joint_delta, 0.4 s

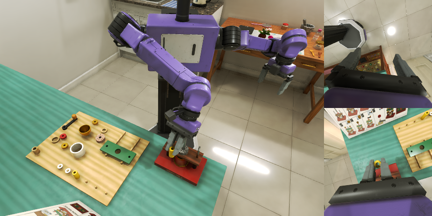R joints 121 1 51 72 -53 -86 -53, 625 -53 1026, 39 -32 -86, -63 -78 0, 19. L joints 134 113 71 137 -15 -159 37, 290 410 1051, 0 0 -100, 87 50 0, 94. Torso joints 759. Base. Camera 978 -98 1553, -72 1 -69, 0 100 2

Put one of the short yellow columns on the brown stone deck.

R498405549492501501506481 B500500500
